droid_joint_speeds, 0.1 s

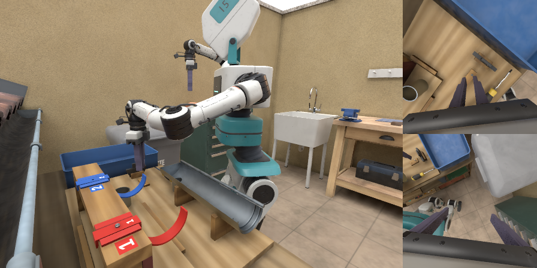R joints 21 126 12 119 -43 100 -150, 261 -355 422, 0 0 -100, 0 -100 0, 128. L joints 68 26 -74 88 71 -96 -133, 491 114 94, -1 1 -100, -19 -98 0, 20. Torso joints 368. Base. Camera 302 930 438, -9 -97 -24, -100 9 1

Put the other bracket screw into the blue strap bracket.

[0.00, 0.00, 0.00, 0.00, 0.00, 0.00, 0.00, 0.00, -0.11, -0.09, -0.07, -0.15, -0.12, 0.15, -0.04, 0.84, 0.000, 0.000, 0.000, 0.00]
